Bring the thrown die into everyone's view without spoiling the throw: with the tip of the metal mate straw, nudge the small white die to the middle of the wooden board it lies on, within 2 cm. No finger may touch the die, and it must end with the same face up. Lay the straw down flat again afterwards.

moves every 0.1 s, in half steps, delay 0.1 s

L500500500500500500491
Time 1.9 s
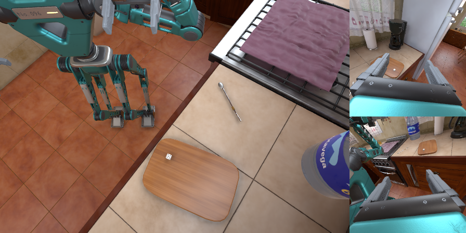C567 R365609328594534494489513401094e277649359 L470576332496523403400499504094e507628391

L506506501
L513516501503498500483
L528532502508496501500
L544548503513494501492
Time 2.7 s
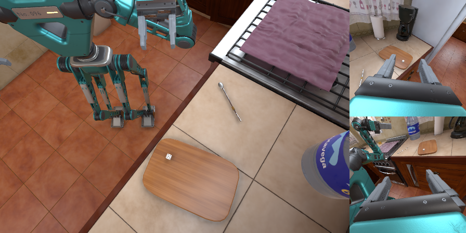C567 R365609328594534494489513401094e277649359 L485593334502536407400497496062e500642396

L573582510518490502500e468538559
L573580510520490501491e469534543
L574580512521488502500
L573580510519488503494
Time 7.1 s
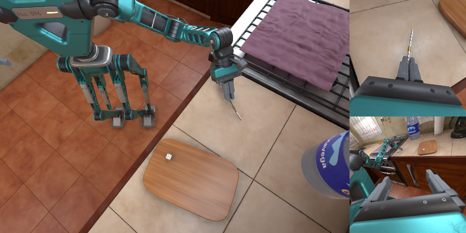C567 R365609328594534494489513401094e277649359 L541660333522577440406500466006e488655416

L493460493
L494468495
L495478496
L498488497
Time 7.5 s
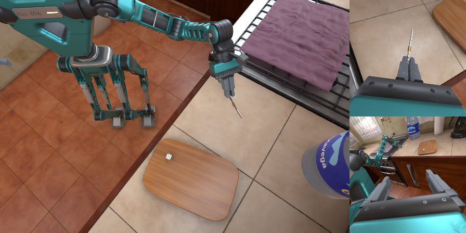C567 R365609328594534494489513401094e277649359 L539653332522577440406500466006e492652414

hold
hold
hold
L495498496499502498500
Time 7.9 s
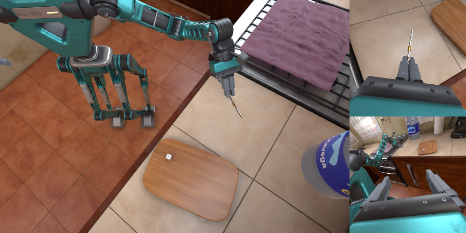C567 R365609328594534494489513401094e277649359 L539652331522577440406500466006e492651414

L487492492500508497500
L477484484503516493500e506496491
L467478477502522489500
L458474468502526486500
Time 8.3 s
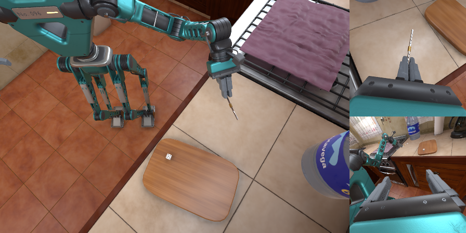C567 R365609328594534494489513401094e277649359 L535649329520577439404504474006e493651413

L454470466502530486500
L450470464501532484500
L449472465501532484500
L448476463501532484500
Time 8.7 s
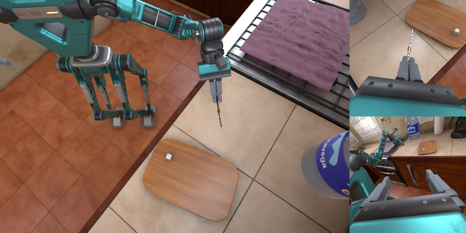C567 R365609328594534494489513401094e277649359 L525643321514576436401516497006e496647411

L448478463502532486500
L449480462502532486500
L446484462501532484500
L445490463501532484500
